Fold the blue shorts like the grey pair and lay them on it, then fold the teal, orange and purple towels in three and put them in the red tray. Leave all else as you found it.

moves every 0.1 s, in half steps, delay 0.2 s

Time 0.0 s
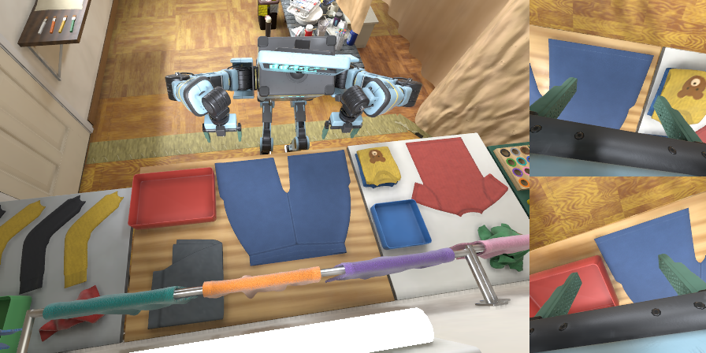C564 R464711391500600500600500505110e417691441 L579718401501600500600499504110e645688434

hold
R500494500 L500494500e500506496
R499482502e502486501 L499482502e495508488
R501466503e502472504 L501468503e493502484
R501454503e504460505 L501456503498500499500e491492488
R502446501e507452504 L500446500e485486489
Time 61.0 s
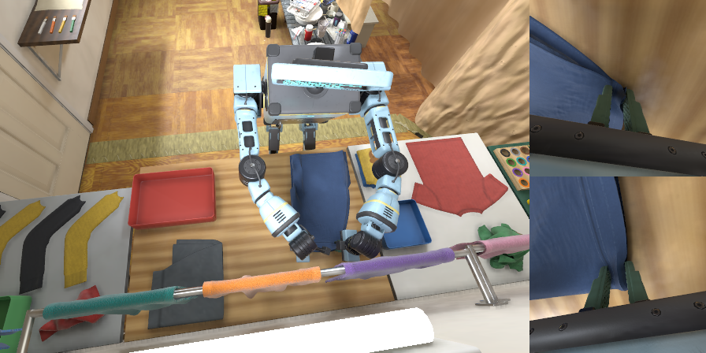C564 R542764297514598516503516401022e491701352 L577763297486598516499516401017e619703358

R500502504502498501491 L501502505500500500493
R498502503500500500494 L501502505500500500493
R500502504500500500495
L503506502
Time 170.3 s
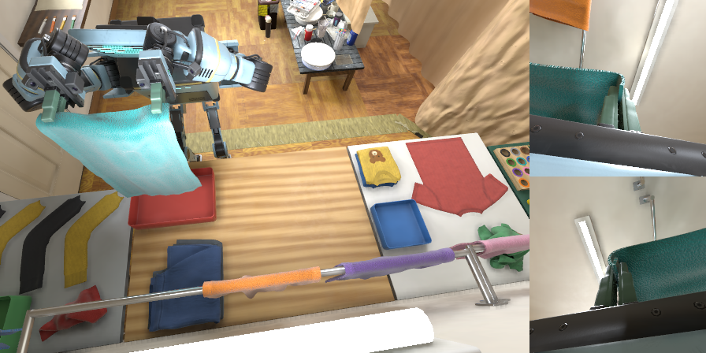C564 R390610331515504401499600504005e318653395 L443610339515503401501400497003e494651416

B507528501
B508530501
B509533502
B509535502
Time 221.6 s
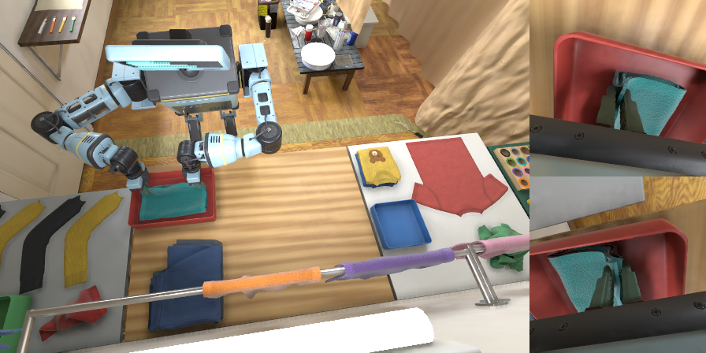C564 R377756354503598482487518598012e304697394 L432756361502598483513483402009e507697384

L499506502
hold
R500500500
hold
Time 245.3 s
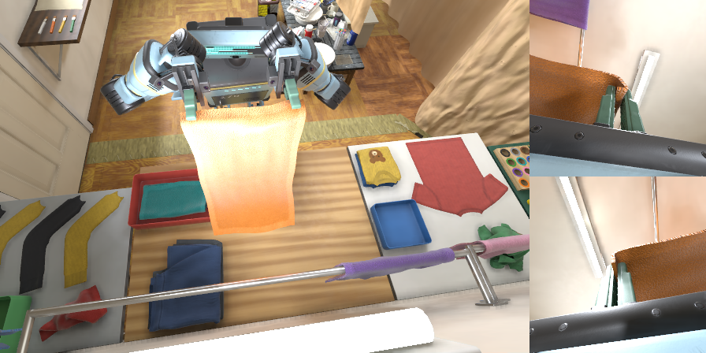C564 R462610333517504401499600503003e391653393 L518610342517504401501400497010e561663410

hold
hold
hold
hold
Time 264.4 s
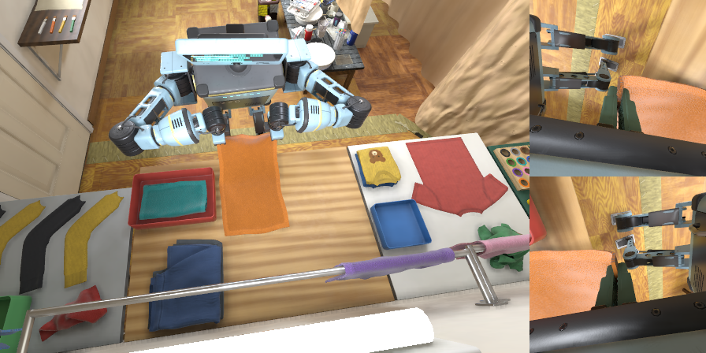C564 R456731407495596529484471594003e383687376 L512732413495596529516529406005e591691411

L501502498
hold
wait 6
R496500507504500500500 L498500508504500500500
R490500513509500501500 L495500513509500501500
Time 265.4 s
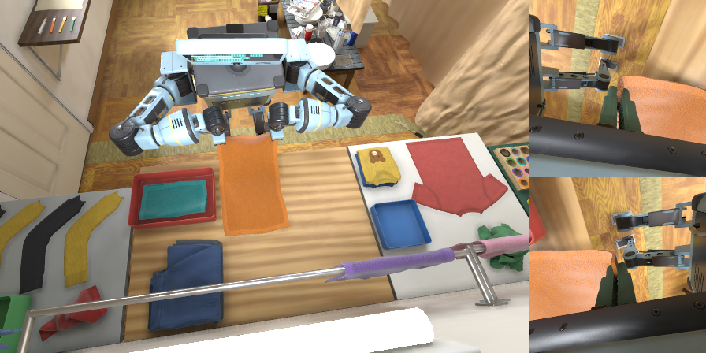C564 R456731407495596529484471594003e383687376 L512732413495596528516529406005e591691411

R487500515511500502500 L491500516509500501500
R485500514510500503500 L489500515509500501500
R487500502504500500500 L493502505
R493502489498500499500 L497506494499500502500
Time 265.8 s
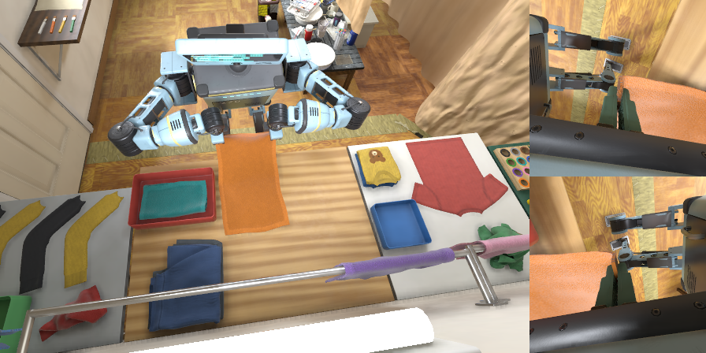C564 R454731409494594534484466593003e381688377 L511732416495594533516534407005e590691410

R498502471491500499500 L501510478491500499500
R502502457487500499500e496492502 L504514465488500497500
R504504445485500498500e494488503 L507516456486500497500
R505504438488500497500 L507518451486500497500
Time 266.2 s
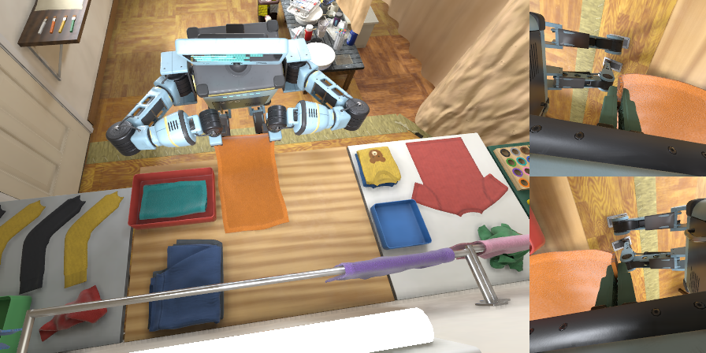C564 R452731405495595531484469594003e379689377 L510734413495595531516531406005e589692410

R506504441491500499500 L507516451489500498500
R506506446494500499500 L510514455
R507506451 L510510458e500498500
R506506453500500500500 L509506459
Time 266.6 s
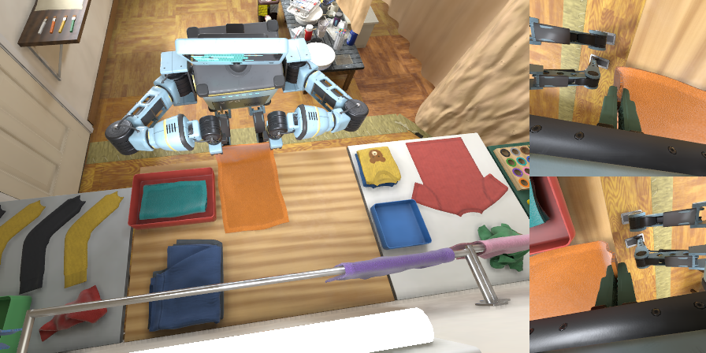C564 R454732393496597524484476596003e379688378 L511737403496597523516524404004e588693409

R506506453503500502500 L509504461503500499500
R506508453503500502500 L509506461504500500500
R507510456503500502500 L509508461504500500500
R506512457503500502500 L508508463504500500500
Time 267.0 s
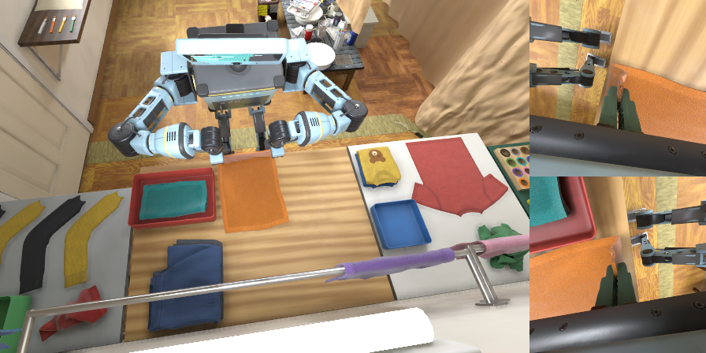C564 R456734383496597525484475595003e381690377 L513739394496597524517525405004e588693409

R505516459506500501500 L508512466506500501500
R504518461506500501500 L507514467507500500500
R505524464508500502500e517508494 L508520470509500501500
R505528464510500503500 L507524472509500501500
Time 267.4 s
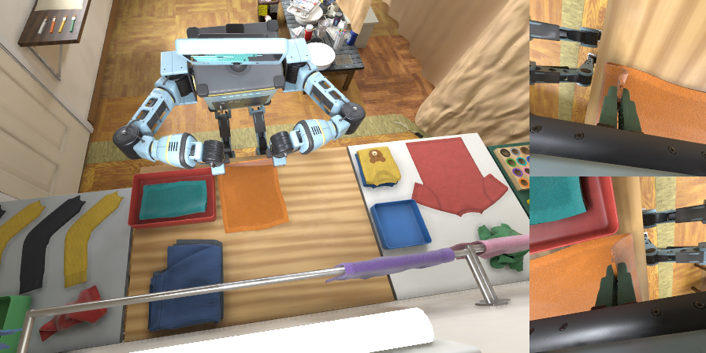C564 R457737374496596529484471594003e384692375 L514741387495596528516529406005e586695407

R506532466511500502500 L507528472511500502500
R504536470511500502500 L506530473511500502500
R503536471510500503500 L506530478511500502500
R503536474508500502500 L506530481509500501500
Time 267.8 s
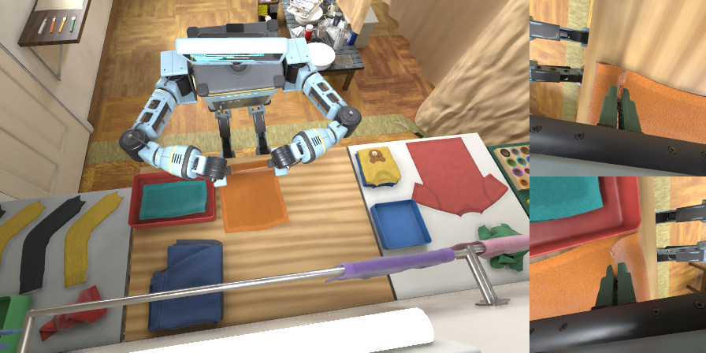C564 R458743367494593536484464592003e388695374 L515746380494593535516536408005e583698405

R503538479508500502500 L505530482509500501500
R501538482508500502500 L504532484508500502500
R500538484508498502500 L505530487506500501500
R501534487506498501500 L504528489504500500500
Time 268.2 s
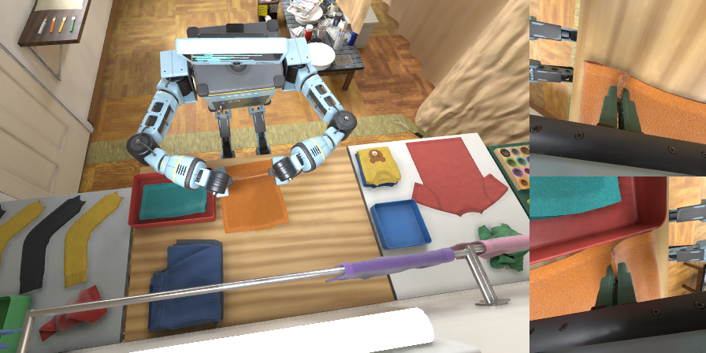C564 R459750362493591541485458589003e393699373 L516752376493591542516542411004e580702404

R501530491504500500500 L502524492504500500500
R500526493503500502500 L503520495504502500500e493504496
R499520495503500502500e504504500 L504516498
R499514497 L504512498503500499500
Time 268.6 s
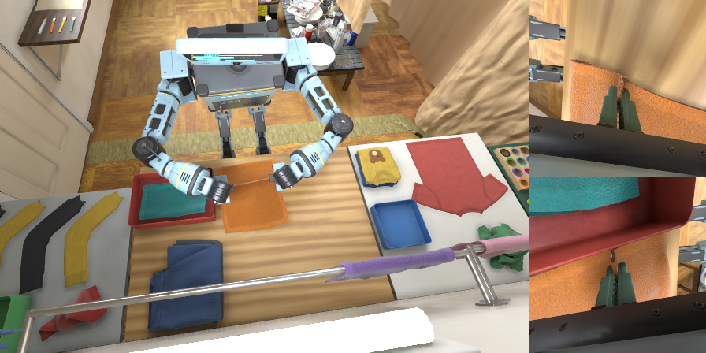C564 R460757359493589545485454587003e396704372 L516758374492589545515546412005e577706403

L503508499503498499490
R498504499
hold
hold
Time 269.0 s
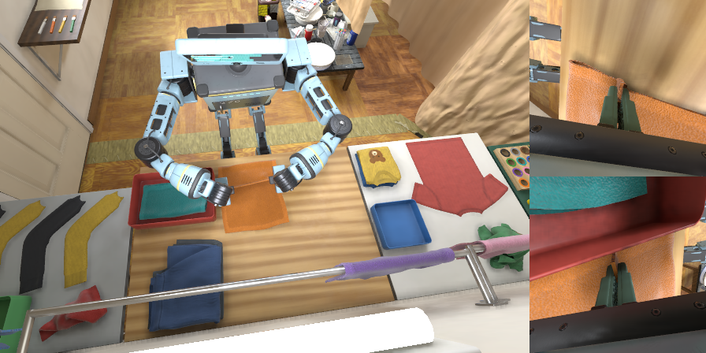C564 R460760359492588546485453587003e397704372 L517760373492588547515547413004e576707402

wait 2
R500500500497500501500 L501502498497500498509
R500500500494500499510 L501500498494500499510
R499500497491500499506 L501500498489500498504
R502498497489500498511 L499498497488500497503
R502498497486500497500 L500498496486500497500
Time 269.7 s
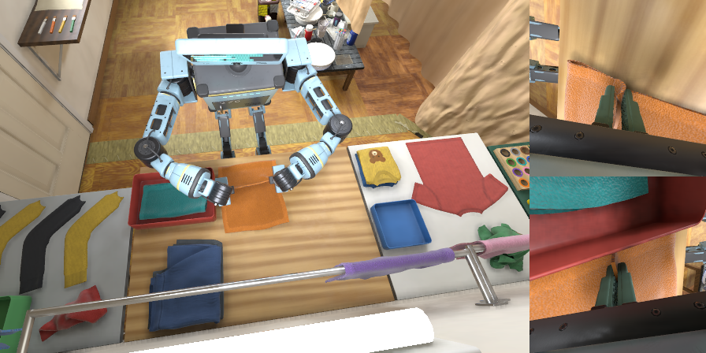C564 R460760359492589544485455588005e396704372 L517760373492589545515545412014e577706403

R501498494481500496509 L500498493483500497511
R502498492479500497500 L501498491479500497500
R503498490477500496507 L502498489477500496507
R503500490477500496500 L504500489477500496500
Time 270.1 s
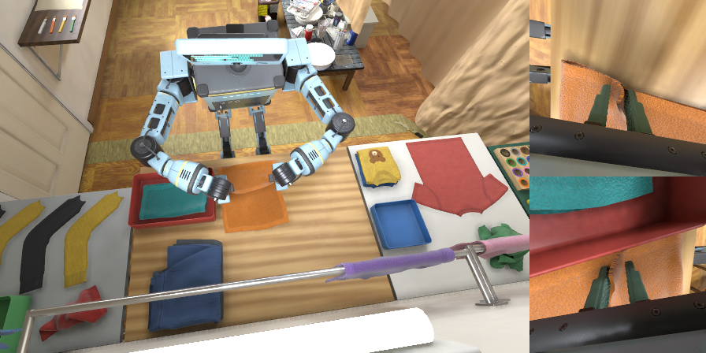C564 R460760358494594535484465592024e394703373 L517760372494594535516535408023e579705404

R503500488477500496506 L503500488475500495507
R502500485475500495500 L502500485475500495500
R503500483475500495506e484488504 L503500483475500495506
R504500481475500495500e486488504 L504502481474500497500
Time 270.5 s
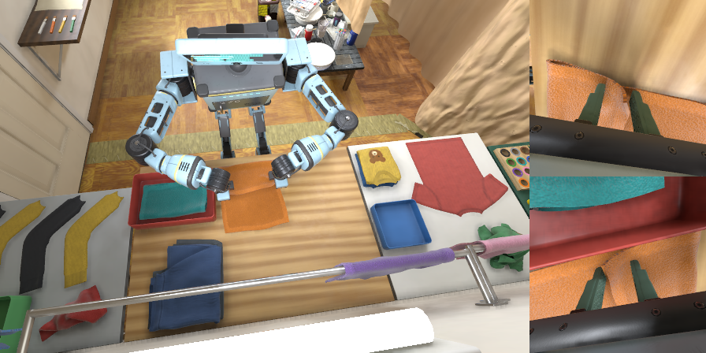C564 R460759355497598518483482597037e390701374 L517759370497598518517518403037e582703405

R503502479477500496503 L505502480477500496503
R503504474480500498500 L505504475481500496500
R505504468483500497500 L504504470483500497500
R504504472 L506506466e496492495
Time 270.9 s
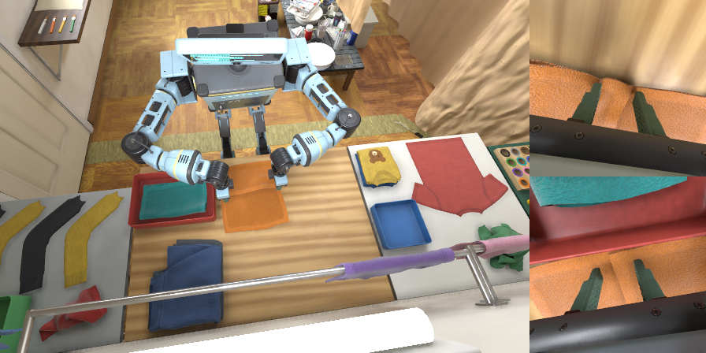C564 R461760351500600499483501599046e387700374 L518760366500600499517499401046e584702406

R505504480 L507504467e491492492
R503502483 L506500466
R503500483 L505500468
R503500483 L504500470
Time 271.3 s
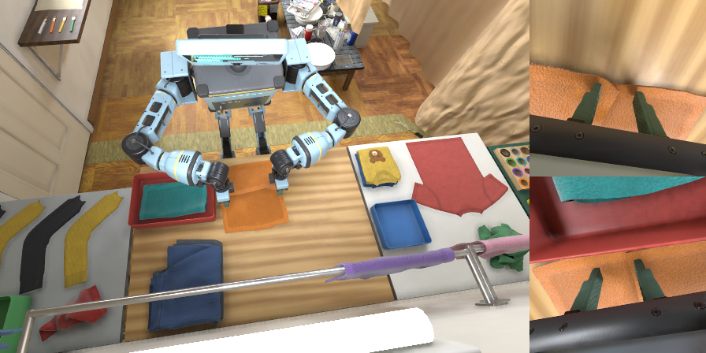C564 R462761346502600492483508598046e388700374 L519761359502600492517492402046e583701406

R505498480 L506498469
R504498477 L506498469
R505496475 L505496468500500500500
R506494473502500501500 L505494468502500501500
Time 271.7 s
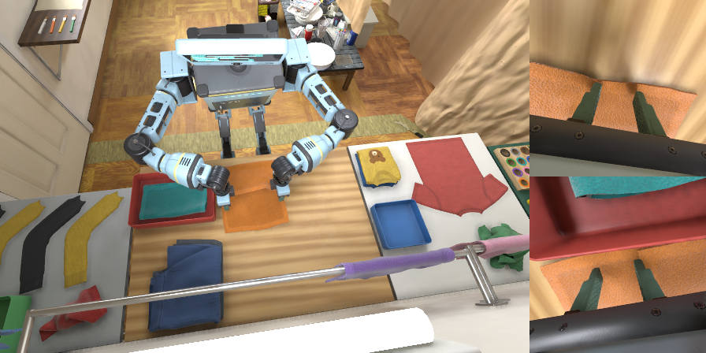C564 R463760342502600492483508598046e390700373 L520760352501600492517492402046e581701404

R505492471503500502500 L505492471
R504494472504500500500 L505494475504500500500
R505494475e519490495 L504494477
R504494477502500501500 L503494479502500501500
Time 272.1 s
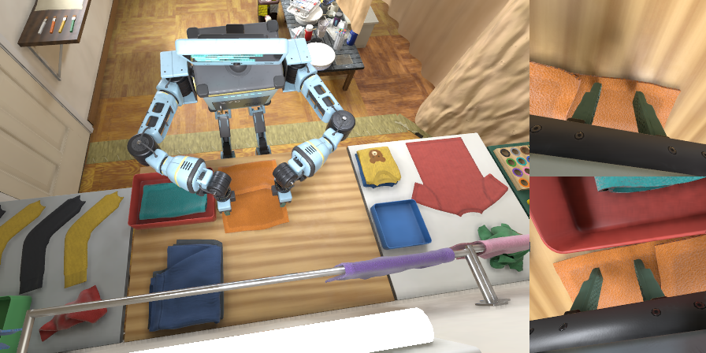C564 R464759336501600494483506598046e393700372 L521759345501600493517493402046e577701402

R505492480502500501500 L503494483502500501500
R502496485 L503496488
R500496488 L501496491
R501498494 L500498496
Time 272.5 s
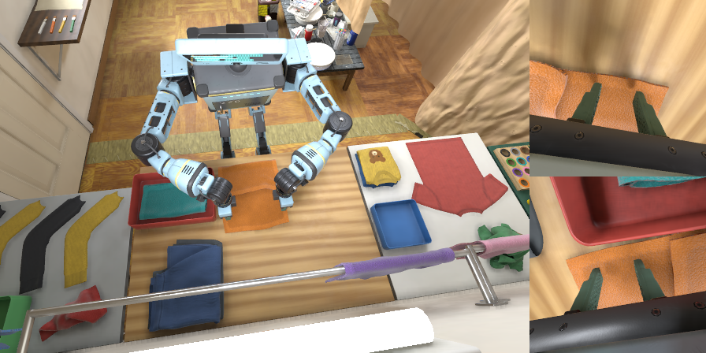C564 R465758331501600496483504598046e397698372 L522758341501600496517496402046e574700401

R501500498502500501500
hold
R500500500 L500500500
R501500498500500500497 L501500498502500501497
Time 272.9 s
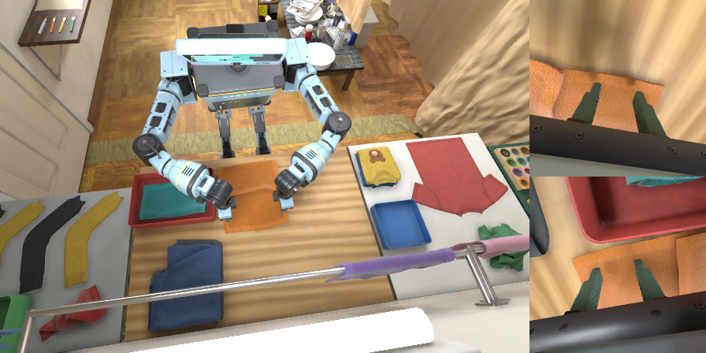C564 R465758329500600497483503598046e399698371 L522758340501600496517496402046e573700400

R502500489501500498497 L502500489
R505500480503500499500 L502500480504500500500
R506502469504500500500 L504502470504500500500
R507504460506500501500 L503504463506500501500
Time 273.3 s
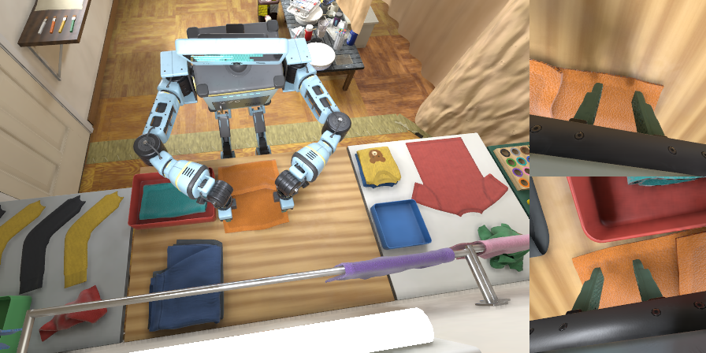C564 R465758329501600497483503598043e399699371 L523758339500600497517497402043e573700400

R507506460506500501500 L505506464506500501500
R508506463506500501500 L504506465506500501500
R506506466503500502500 L504508470504500500500
R505510471503500502500 L503510474504500500500
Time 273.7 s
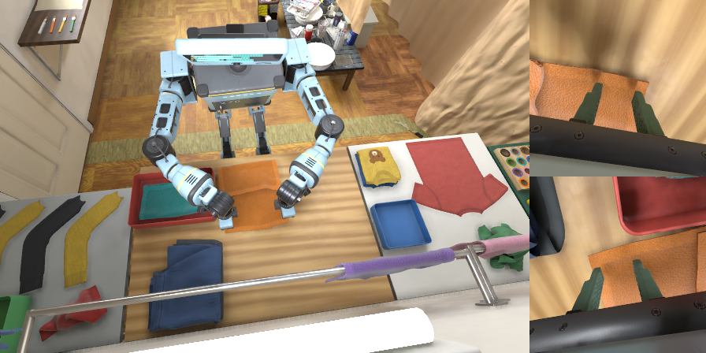C564 R467759321500600502483498598043e408699370 L523758332499600502517502401043e565701397

R504516477503500502500 L504516477
R504522481504500500500 L502520480503500499500
R501524487 L503522488
R500522493 L502520492
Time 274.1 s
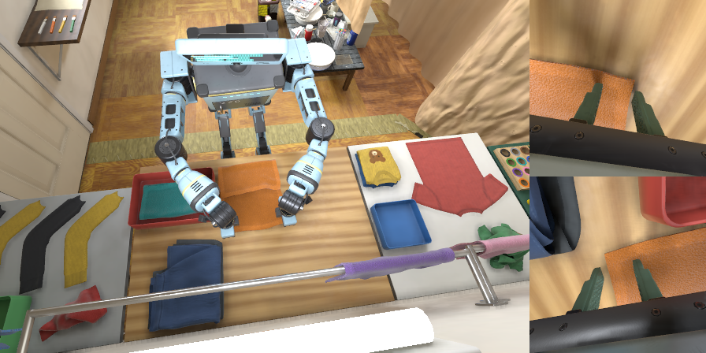C564 R468761315499600506483494598043e418701370 L524761326499600505517506402043e556702394

R500512496 L502512497500500500500
hold
hold
hold
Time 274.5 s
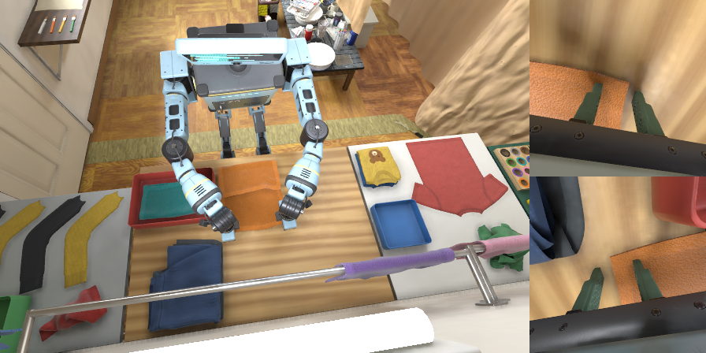C564 R468764313499600507483493598043e423703371 L524764324499600506517507402043e551703393

hold
R501506498500500500495 L501508498500500500495
R500506500 L500508500502500501500
R501506503500502500493 L499508502502500501495
R501506503 L500508504
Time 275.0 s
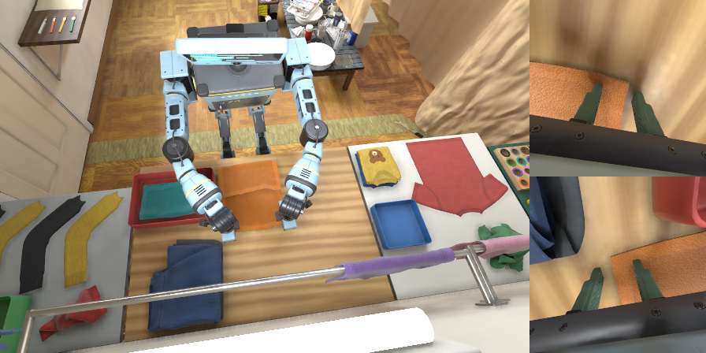C564 R468765313499600507483493598041e423703371 L524764324499600507517507402039e551703393

R501506503502500501496 L499508506502500501492
R500506504 L499508506
R500506504500500500493 L498508503502500501497
R499506506 L500508504
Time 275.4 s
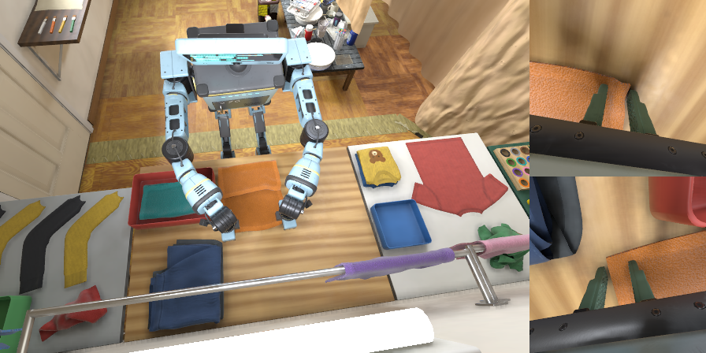C564 R468764314499600508483492598031e423703371 L524764325499600508517508402027e551703393

R498506503503500499497 L500508504501500498497
R500506504 L499508506
R500506504502500501494 L499508506502500501495
R499506506 L499508506
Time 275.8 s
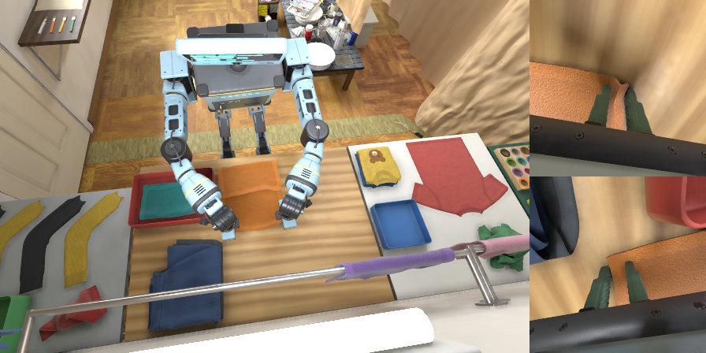C564 R468764315499600509483491598022e422703371 L524764326499600509517509402021e552703393

R498506503502500501496 L500508504502500501497
R498506503 L499508506
R498506503502500501494 L500508504503500499493
R499506506500500500494 L499506506503500499494
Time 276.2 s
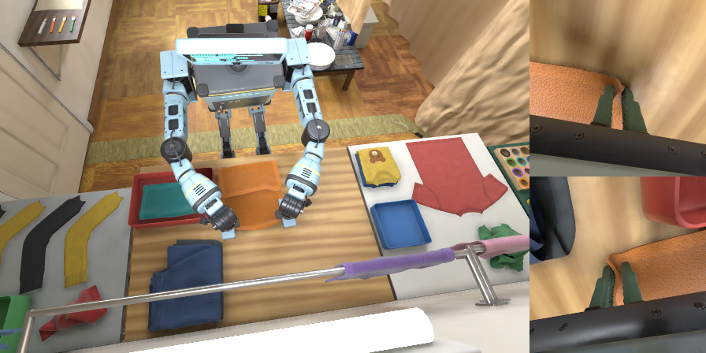C564 R468764316498600510483490598013e421703371 L524764327498600510517510402013e553704393

R499506506 L499508506500500500500
hold
R498506503
hold
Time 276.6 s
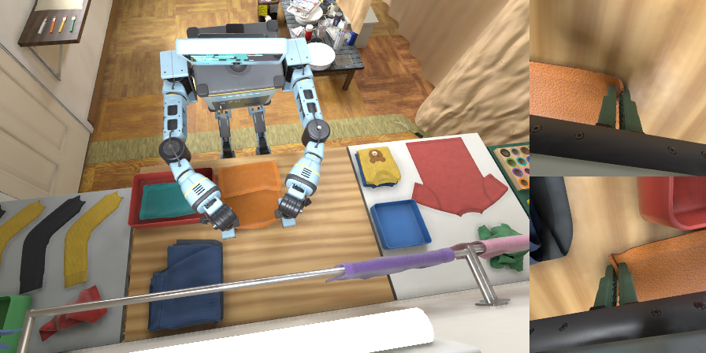C564 R468764317498600510483490598005e420703371 L523764328498599510517510402006e554704394

hold
hold
R499500502 L501502503e504494500
R499494502 L501496503
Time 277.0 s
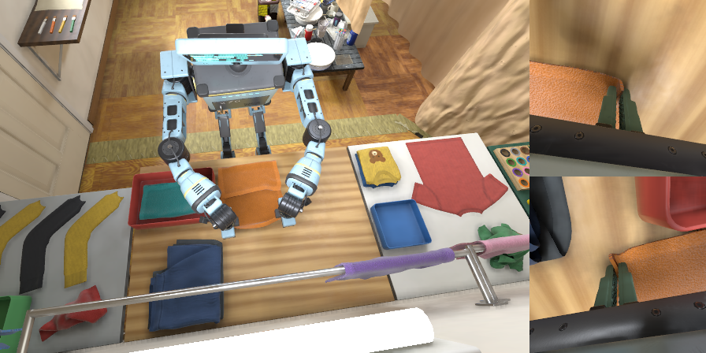C564 R468764317498600510483490598005e419703371 L523764328498599510517510402006e554704394

R499488502 L501490503
R499480502e497484498 L500482504
R500474504e495480497 L500476504
R499472506 L500472504
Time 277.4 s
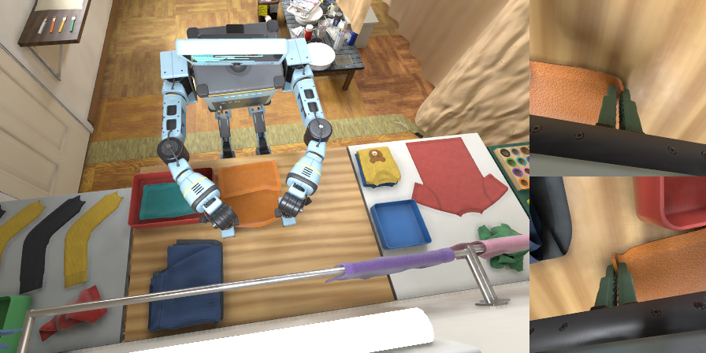C564 R467762317498599510483490598004e418702371 L524762328498599510517510402006e555702394

R498470508 L499470506
R497464510 L498466511
R498460515 L498462515
R498460520 L496458519
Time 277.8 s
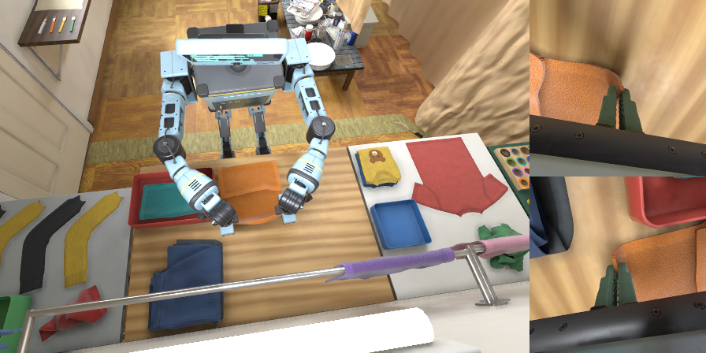C564 R467756318498600510483490598004e416699370 L523756330498599510517510402006e557700394

R495458525498500499500 L495458525498500499500
R495460529 L495460529
R493464533498500499500 L495462532496500500500e535478511
R494468534496500500500 L494468534496500500500e536478514
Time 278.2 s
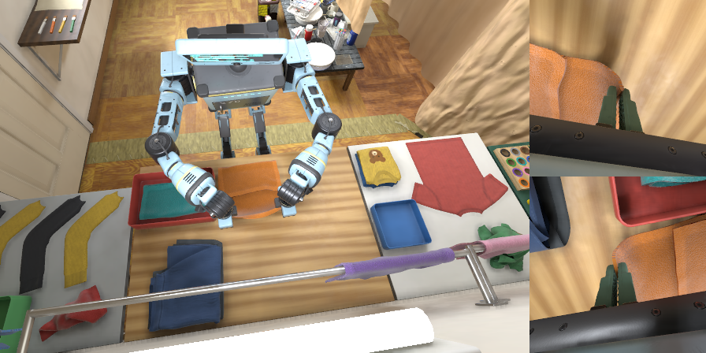C564 R466747323499600509483491598004e411695370 L523747334499600509517509402006e562696395

R493470535496500500500e466480503 L493472535496500500500
R494474538496500500500e465484505 L492474537496500500490
R493476540494500499500e461482508 L493476540494500499500
R491480543494500499500e461488508 L494478543494500499500
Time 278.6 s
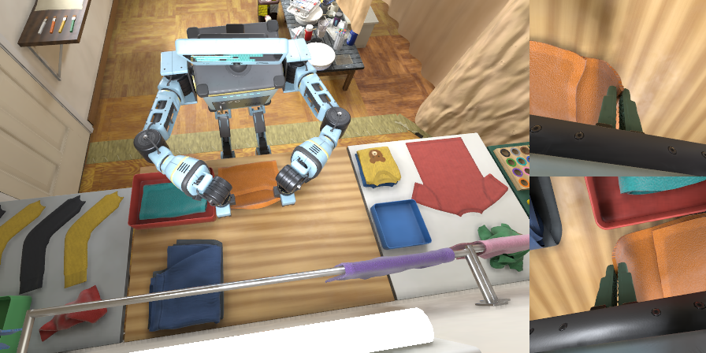C564 R465740330499600506483494598004e403691371 L521740341499600505517505402006e570692398

R493478544492500498500 L492478542491500499500
R493484544492500498500 L491484543492500498500
R493486544489500498500 L491486543492500498500
R492492546491500499500 L492490546491500499500
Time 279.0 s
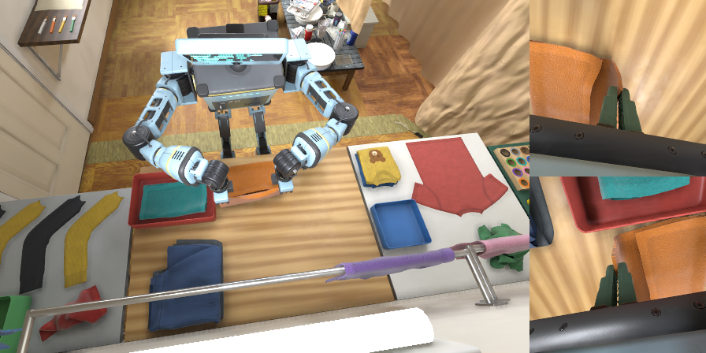C564 R463735340500600499483501599004e395688372 L520736351500600499517499401005e577689402

R492496546492500498500 L492496546489500498500
R493500544492500498500 L493500544489500498500
R491506543491500499500 L491504543490500497500
R490510545489500498500e476496509 L491508543492500498500
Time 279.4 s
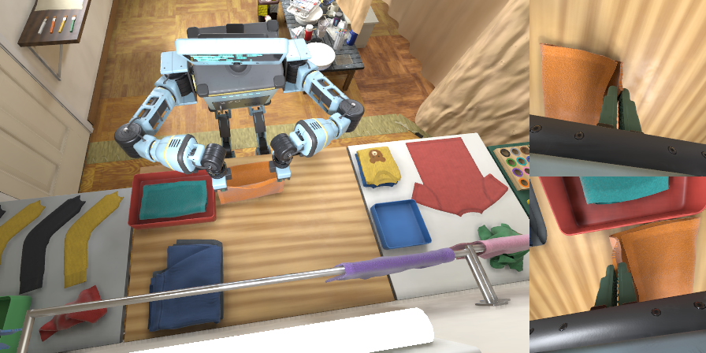C564 R462734349502600492483508598004e387688374 L518734360501600492517491402005e582688405

R492512546489500498500 L493512544489500498500
R493512544489500498500 L493514544489500498500e516498512
R494514543492500498500 L493514544490500497500
R492518542492500498500 L492516542492500498500
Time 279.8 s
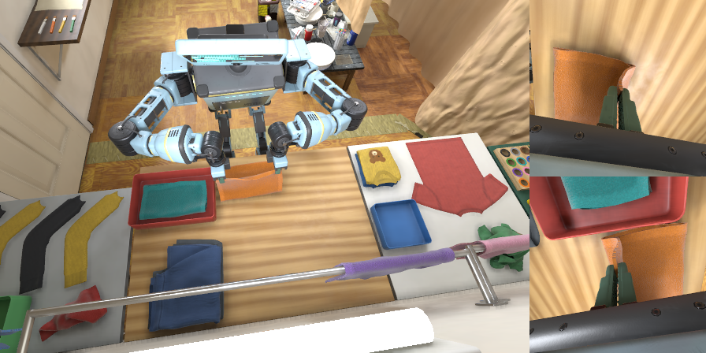C564 R460736359503599484483517597004e382687376 L516736370503599484517484403005e586689408

R492522542491500499500 L491522539491500499500
R493524540491500499500 L493524540491500499500
R494528538492500498500 L494528538492500498500
R493532535492500498500 L493534535492500498500
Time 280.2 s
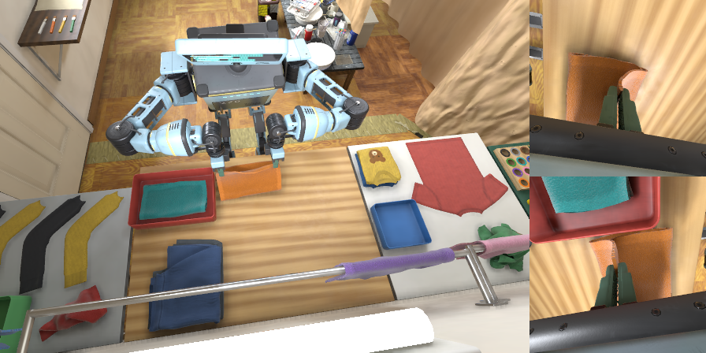C564 R458739368504597477483524596004e379689377 L514740379504597477517477404005e588690409

R494536531 L494536531494500499500
R494536527497500501500 L497536526496500500500
R497534521496500500500 L497534521497500498500
R497534517 L497532517
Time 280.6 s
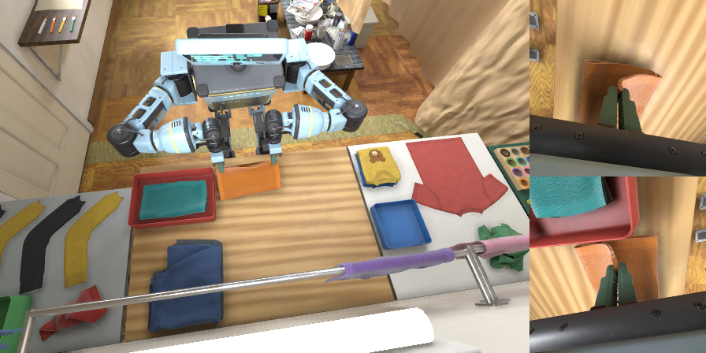C564 R457746375505596472484528595004e378693378 L513747386505596472516472406005e588693409

R497532514 L497532514498500499500
R497528512e503508499 L498528511
R499524509 L499524509e498508499
R499520506 L499522506
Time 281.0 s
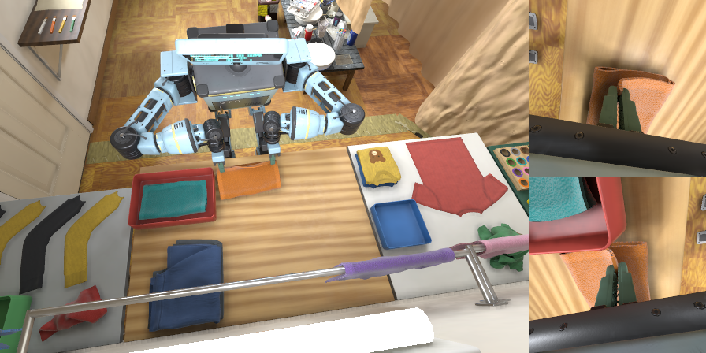C564 R456754379505595471484530594004e378697378 L513754390505595470516470406005e587698408

R500518504498500499500 L498518503
R499514502 L498514503
R499508502
hold
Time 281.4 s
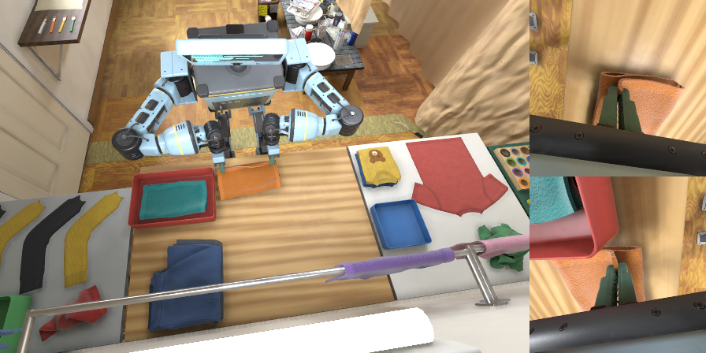C564 R456758380506595470484531594004e378699378 L512758391505595470516470406005e587700408

hold
L502500501498500499500
hold
L500500500
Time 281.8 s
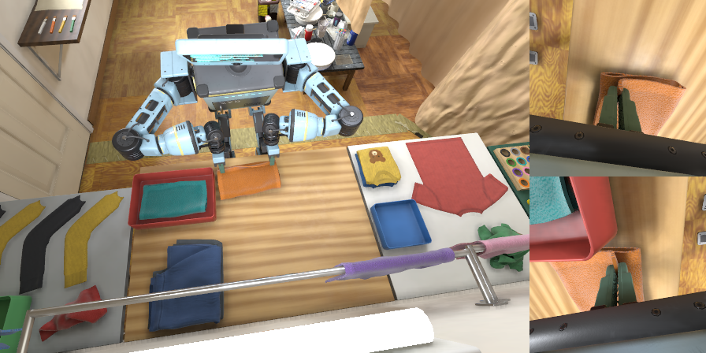C564 R456758380506595470484531594004e378700378 L512758391505595470516470406005e587701408

hold
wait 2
R502500501502500501500 L500500500502500501509
R501498503503500502508 L500500500503500502510
R502498504506500501500 L499498502506500501506
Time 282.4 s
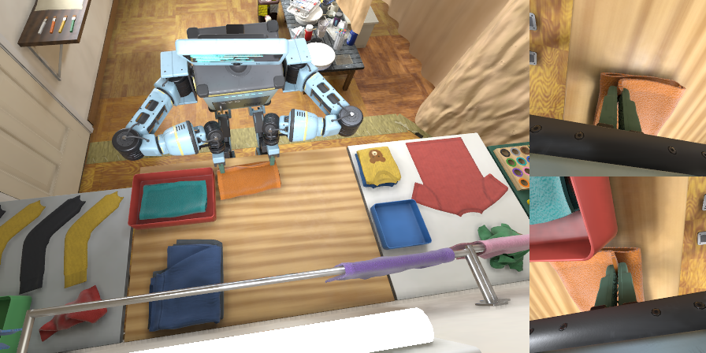C564 R456758380506595470484531594004e378700378 L512758391506595470516469406005e587701408

R501498505509500501514 L496498502509500501507
R500500507512500503500 L495500504512500503500
R499500509512500503509 L496500507512500503511
R499500509512500503500 L499500509514500503500
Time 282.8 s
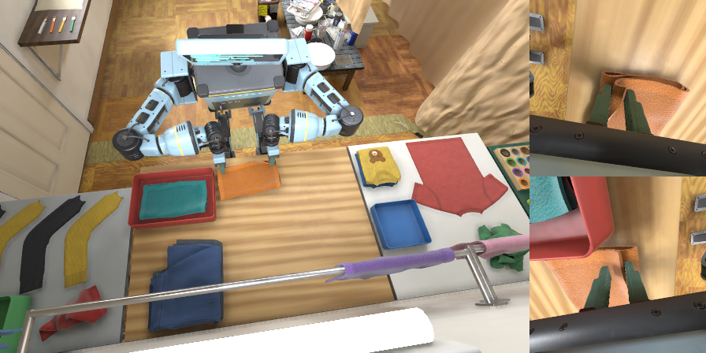C564 R456758381505597475484525595022e379699377 L512758391505597475516475405022e587700408

R498500511515500502510 L498500511514500503510
R498500511513500501500 L498500511512500503500
R497502512511500502510 L497500512511500502510
R497502512508500502500 L497502512509500501500
